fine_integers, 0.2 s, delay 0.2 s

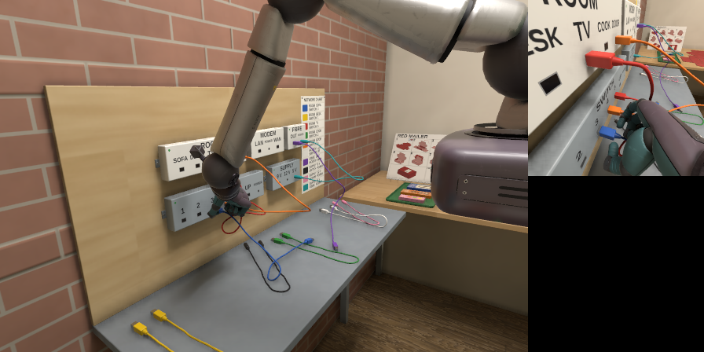R 669 30 984, 58 0 -81, 0 -100 0, 14, tips 17 26 106, 17 67 107, 7 43 74, -10 41 65, -22 39 59. Base. Camera 80 568 1278, 61 -76 -24, -79 -62 -4
66862,2963,98395,29894,-17,9644,1384,1714,2640,10620,1721,6742,10745,662,4307,7392,-995,4119,6467,-2157,3947,5895,0,0,0

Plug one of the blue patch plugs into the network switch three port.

65946,2991,98376,29899,-4,9639,1372,1701,2614,10606,1719,6705,10746,663,4334,7317,-995,4019,6563,-2132,3952,5903,-4,0,0
